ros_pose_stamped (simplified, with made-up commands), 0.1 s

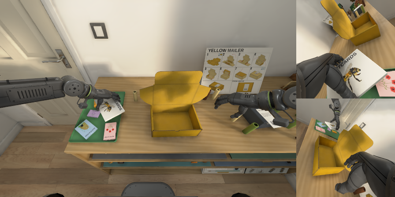R 400 -323 194, 9 11 -99, 64 76 14, 55, tips 12 6 104, 17 73 105, 4 73 105, -10 74 102, -23 75 91. L 490 203 119, 0 1 -100, -54 84 1, 81, tips 12 17 100, 18 -97 100, 3 -97 101, -10 -96 99, -23 -89 85. Base. Head 0 49. Camera 131 -1 583, 66 0 -75, 0 -100 0
right_pose: {position: {x: 0.3995, y: -0.3228, z: 0.1937}, orientation: {x: 0.342, y: 0.937, z: 0.065, w: 0.022}}
right_gripper: {position: 0.0547}
right_thumb: {thumb_x: 0.0122, thumb_y: 0.0056, thumb_z: 0.1041}
right_index: {index_x: 0.0175, index_y: 0.0729, index_z: 0.1053}
right_middle: {middle_x: 0.0036, middle_y: 0.0730, middle_z: 0.1047}
right_ring: {ring_x: -0.0104, ring_y: 0.0739, ring_z: 0.1020}
right_little: {little_x: -0.0235, little_y: 0.0754, little_z: 0.0911}
left_pose: {position: {x: 0.4897, y: 0.2029, z: 0.1191}, orientation: {x: -0.281, y: 0.960, z: 0.004, w: 0.002}}
left_gripper: {position: 0.0806}
left_thumb: {thumb_x: 0.0124, thumb_y: 0.0170, thumb_z: 0.0995}
left_index: {index_x: 0.0180, index_y: -0.0971, index_z: 0.0997}
left_middle: {middle_x: 0.0033, middle_y: -0.0968, middle_z: 0.1013}
left_ring: {ring_x: -0.0102, ring_y: -0.0959, ring_z: 0.0990}
left_little: {little_x: -0.0232, little_y: -0.0888, little_z: 0.0851}
base: {forward: 0.0000, left: 0.0000, turn_left: 0.000}
head: {pan: -0.002, tilt: 0.850}

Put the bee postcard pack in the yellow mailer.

right_pose: {position: {x: 0.3993, y: -0.3228, z: 0.1938}, orientation: {x: 0.342, y: 0.937, z: 0.065, w: 0.022}}
right_gripper: {position: 0.0549}
right_thumb: {thumb_x: 0.0122, thumb_y: 0.0054, thumb_z: 0.1040}
right_index: {index_x: 0.0174, index_y: 0.0727, index_z: 0.1052}
right_middle: {middle_x: 0.0035, middle_y: 0.0729, middle_z: 0.1048}
right_ring: {ring_x: -0.0104, ring_y: 0.0737, ring_z: 0.1020}
right_little: {little_x: -0.0235, little_y: 0.0760, little_z: 0.0913}
left_pose: {position: {x: 0.4481, y: 0.1834, z: 0.1234}, orientation: {x: -0.374, y: 0.928, z: 0.002, w: -0.003}}
left_thumb: {thumb_x: 0.0108, thumb_y: 0.0128, thumb_z: 0.1007}
left_index: {index_x: 0.0178, index_y: -0.0928, index_z: 0.1015}
left_middle: {middle_x: 0.0033, middle_y: -0.0948, middle_z: 0.1026}
left_ring: {ring_x: -0.0105, ring_y: -0.0934, ring_z: 0.0999}
left_little: {little_x: -0.0231, little_y: -0.0896, little_z: 0.0850}
base: {forward: 0.0000, left: -0.0001, turn_left: 0.000}
head: {pan: -0.003, tilt: 0.847}
